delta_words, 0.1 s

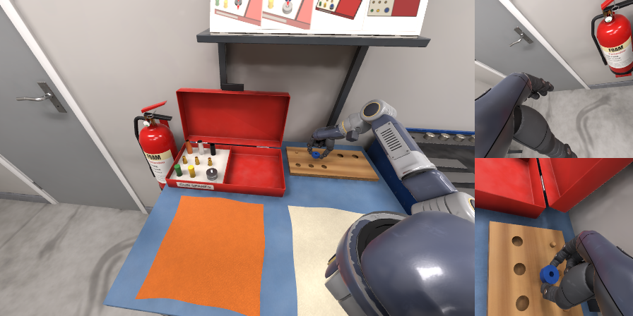R 314 455 527, 0 100 0, -76 0 65, 15, tips 15 26 124, 15 67 125, 6 44 67, -10 41 60, -22 41 55. L -480 175 208, 0 100 0, 41 0 -91, 96, tips 15 12 123, 21 -106 124, 4 -106 125, -13 -107 122, -28 -104 102. Base. Head -24 42. Camera 1353, 0 67 74, 100 0 0

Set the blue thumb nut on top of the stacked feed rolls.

R left 1 up 1 close 15t500504499i500495499m500500501r500500500l500500500 L right 0 B500500500
